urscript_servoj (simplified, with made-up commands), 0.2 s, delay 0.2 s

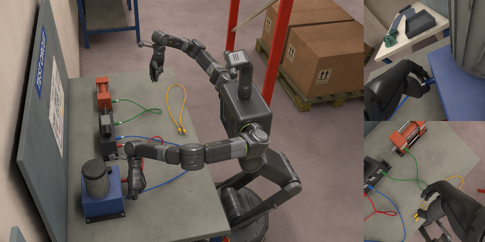R joints 112 77 -72 105 -74 111 -63, 388 -356 1113, 4 69 -72, 19 -72 -67, 31, tips 15 24 124, 24 70 126, 6 70 125, -10 40 66, -21 39 59. L joints 109 17 -122 70 -97 94 -29, 605 223 905, 22 3 -98, 12 -99 0, 11, tips 15 -33 124, 25 -59 126, 6 -58 125, -10 -43 56, -22 -42 51. Torso joints 248. Base. Camera 604 1239 2264, -17 -72 -67, -98 21 1
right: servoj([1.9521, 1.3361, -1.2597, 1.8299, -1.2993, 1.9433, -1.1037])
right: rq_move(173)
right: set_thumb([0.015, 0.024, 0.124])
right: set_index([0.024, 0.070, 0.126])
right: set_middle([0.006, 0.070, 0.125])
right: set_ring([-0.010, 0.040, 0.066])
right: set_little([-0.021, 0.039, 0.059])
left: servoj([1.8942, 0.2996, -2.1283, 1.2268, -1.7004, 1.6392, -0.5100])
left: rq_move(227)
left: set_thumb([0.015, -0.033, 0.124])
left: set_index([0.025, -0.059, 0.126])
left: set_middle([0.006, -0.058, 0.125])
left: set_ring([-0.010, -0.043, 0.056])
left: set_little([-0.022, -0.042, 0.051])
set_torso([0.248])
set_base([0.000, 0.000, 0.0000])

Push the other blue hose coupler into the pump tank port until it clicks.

right: servoj([1.9503, 1.3355, -1.2608, 1.8258, -1.3010, 1.9421, -1.1075])
right: set_thumb([0.015, 0.023, 0.124])
right: set_index([0.023, 0.070, 0.126])
right: set_middle([0.005, 0.069, 0.125])
left: servoj([1.8835, 0.2869, -2.1325, 1.2006, -1.7393, 1.5898, -0.5473])
left: rq_move(255)
left: set_thumb([0.022, -0.075, 0.102])
left: set_index([0.019, -0.035, 0.115])
left: set_middle([0.005, -0.038, 0.113])
left: set_ring([-0.010, -0.043, 0.055])
set_base([0.000, 0.000, 0.0008])
